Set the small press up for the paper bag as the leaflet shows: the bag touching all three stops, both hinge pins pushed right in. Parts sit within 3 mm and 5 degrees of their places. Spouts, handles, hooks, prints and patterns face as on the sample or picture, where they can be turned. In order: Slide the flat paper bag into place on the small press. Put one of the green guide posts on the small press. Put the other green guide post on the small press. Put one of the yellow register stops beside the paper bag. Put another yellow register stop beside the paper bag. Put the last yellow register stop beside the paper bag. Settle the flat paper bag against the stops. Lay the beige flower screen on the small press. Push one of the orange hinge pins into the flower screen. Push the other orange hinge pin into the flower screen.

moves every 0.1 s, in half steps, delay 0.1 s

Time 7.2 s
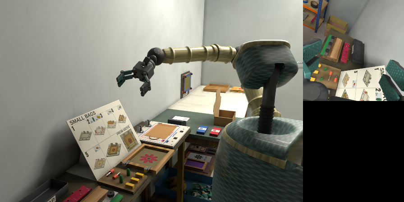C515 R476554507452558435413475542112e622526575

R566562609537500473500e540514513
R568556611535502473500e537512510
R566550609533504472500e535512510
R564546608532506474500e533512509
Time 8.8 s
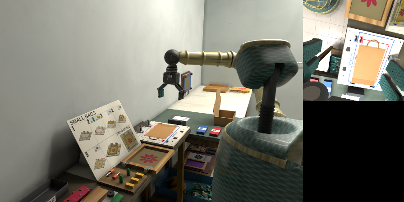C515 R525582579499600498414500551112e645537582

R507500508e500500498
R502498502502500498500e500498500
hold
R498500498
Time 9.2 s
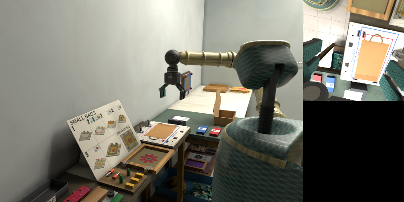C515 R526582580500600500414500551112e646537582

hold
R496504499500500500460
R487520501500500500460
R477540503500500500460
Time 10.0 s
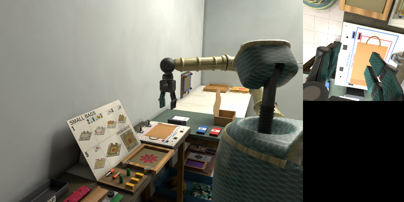C515 R517598582501600500414500551050e635540586

R451592508e451524520
R456592507500500502500e453526518
R464594504e459528518
R474590505e468528515
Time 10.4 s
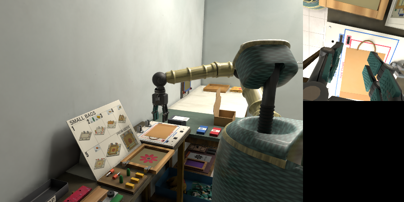C515 R506621584501600499414501551050e624546590

R485570503e479522512
R494544499e490516508
R498522498
hold
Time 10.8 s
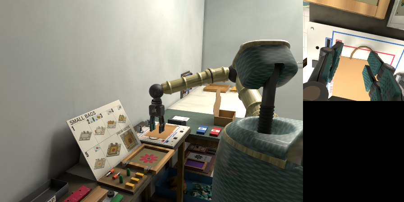C515 R504632584500600500414500551050e621550592

hold
hold
hold
R500504498495500503468
R500510498490500506500
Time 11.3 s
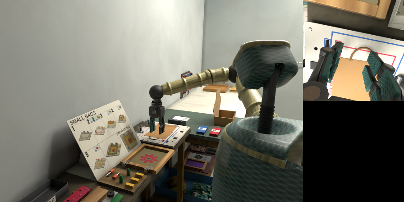C515 R503632584500600499414500551050e622550592

R500516500483500511500
R500522498479500514500
R498524498477500513500
R500524498477500513500
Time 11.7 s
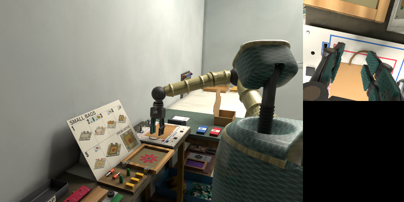C515 R504636584492599486414500551022e627558596

R500520498481500510500
R500518498488500508500
R499518496
R499518496e501516506
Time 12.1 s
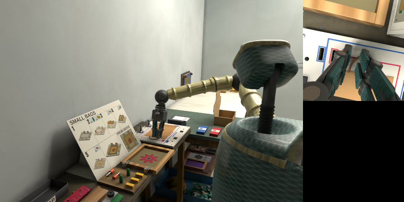C515 R504641584485596475414500551018e631564599

R500510498
R500504500
R500504500500500500489
hold
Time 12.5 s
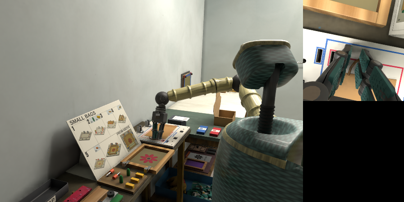C515 R503642584485596475414499551018e631565599

hold
hold
hold
hold
R495498495
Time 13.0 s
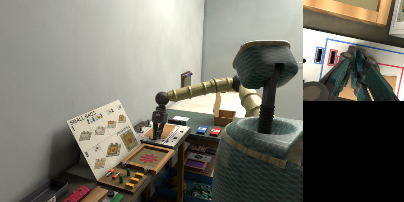C515 R504642584485596475414500551005e631565599

R486492489
R474488480
R461490471
R460498469
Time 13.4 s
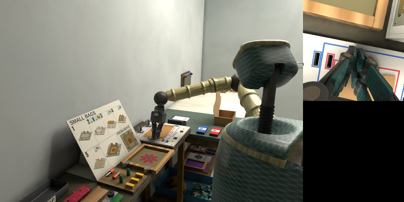C515 R500641581485596475414500551004e625563598

R469504475
R483504486
R493502494
hold
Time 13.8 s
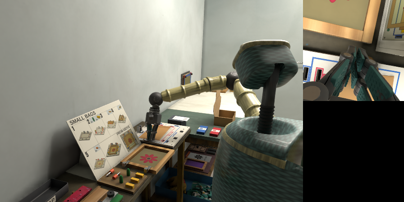C515 R494642577485596475414500551004e620562598

hold
hold
R498500500500504500500
R496500501500508500500
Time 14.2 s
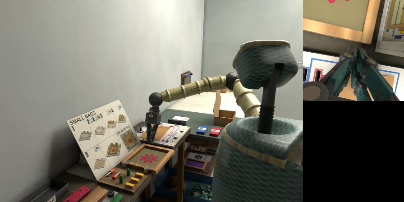C515 R494642576485596475414500552004e620562598

R496500501500508500500
R498500500500508500500
R498500500
hold
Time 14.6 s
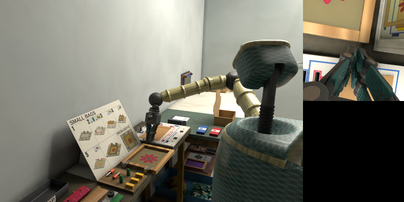C515 R493642577483596476418500557004e620561597

hold
hold
R500498500500500500510
hold
